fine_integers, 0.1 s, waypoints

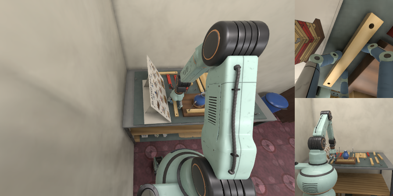R 442 -23 26, 0 0 -100, -5 -100 0, 57, tips 0 -13 146, 41 25 147, -41 25 147. Base. Camera 38 206 737, 54 -3 -84, -5 -100 0
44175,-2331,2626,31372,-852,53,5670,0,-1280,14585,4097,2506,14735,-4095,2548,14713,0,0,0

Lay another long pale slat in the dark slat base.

44216,-2429,8806,31433,-827,88,4229,0,-710,14343,4131,2119,14726,-4177,2142,14707,17,55,3
